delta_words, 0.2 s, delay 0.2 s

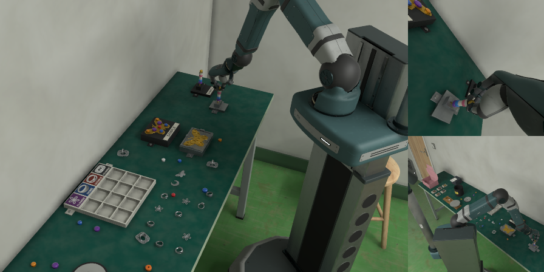R 125 978 1647, 18 94 28, -83 0 55, 4, tips 16 34 125, 25 53 126, 7 54 125. Base. Camera 1083, 4 60 80, 100 -6 0

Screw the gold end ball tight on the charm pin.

R right 1 up 1 away 1 tipnear 6 cw 9 tipleft 5 close 4t502521492i496488495m498492496 B500500500
